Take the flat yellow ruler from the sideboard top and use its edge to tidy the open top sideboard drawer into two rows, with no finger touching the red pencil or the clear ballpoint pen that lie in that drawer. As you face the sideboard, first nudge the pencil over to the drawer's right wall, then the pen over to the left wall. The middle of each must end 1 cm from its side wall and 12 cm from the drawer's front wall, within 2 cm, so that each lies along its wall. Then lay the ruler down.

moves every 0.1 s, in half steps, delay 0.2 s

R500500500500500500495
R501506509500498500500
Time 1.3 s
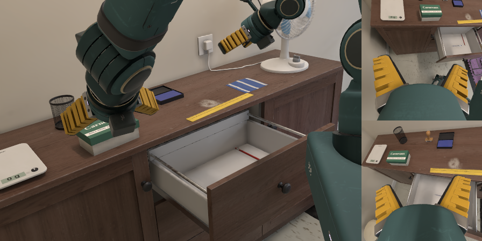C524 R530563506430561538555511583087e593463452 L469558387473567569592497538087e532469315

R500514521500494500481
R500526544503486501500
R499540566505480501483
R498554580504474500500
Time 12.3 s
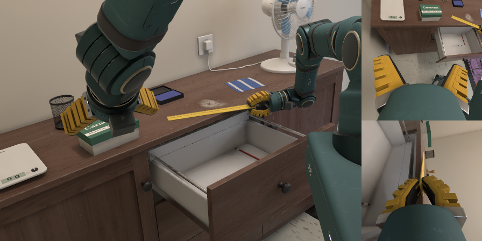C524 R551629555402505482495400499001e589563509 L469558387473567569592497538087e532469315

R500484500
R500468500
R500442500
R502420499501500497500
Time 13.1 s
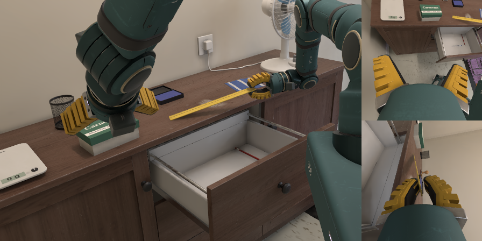C524 R552607554402510482490401497011e586538510 L469558388473567569592497538087e532469315

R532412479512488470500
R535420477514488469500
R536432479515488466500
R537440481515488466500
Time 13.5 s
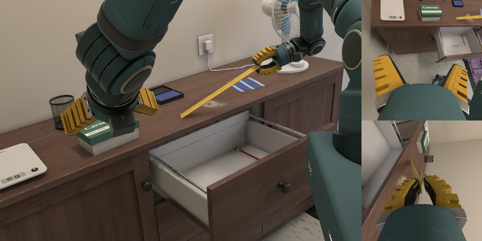C524 R558588550408532477470406486011e584513503 L469558387473567569592497538087e532469315

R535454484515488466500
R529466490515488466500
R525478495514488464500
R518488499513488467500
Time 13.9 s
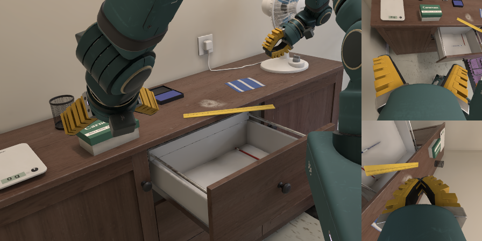C524 R566577546422557475449418473000e582498495 L469558387473567569592497538087e532469315

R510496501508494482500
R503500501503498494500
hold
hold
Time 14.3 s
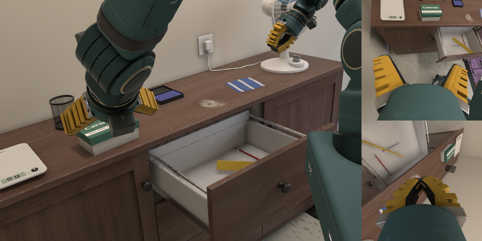C524 R568575546433570476439429465000e580493492 L469558387473567569592497538087e532469315

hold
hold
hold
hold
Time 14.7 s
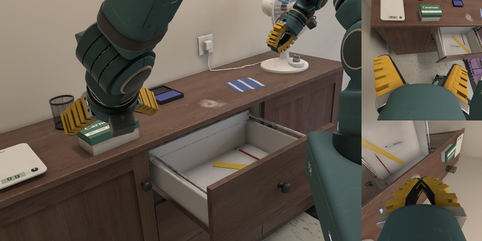C524 R568575546433570476439429465000e580493492 L469558387473567569592497538087e532469315

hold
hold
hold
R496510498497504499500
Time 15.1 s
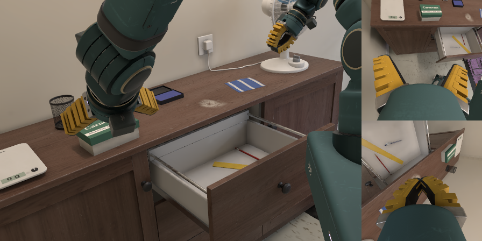C524 R568575546433570475439429465000e580493492 L469558387473567569592497538087e532469315

R493520495493510500510
R485538490487518501507
R481552488482524501509
R478562485479528500500
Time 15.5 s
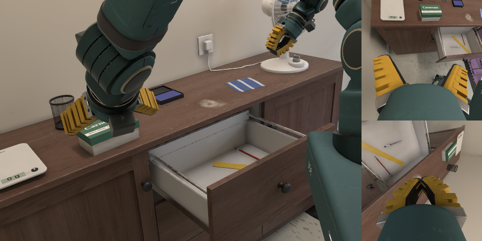C524 R567580545431569477437427473000e579495493 L469558387473567569592497538087e532469315

R478566485478530499510
R476568486478530499500
R477568488478530499504
R478570490477530500500
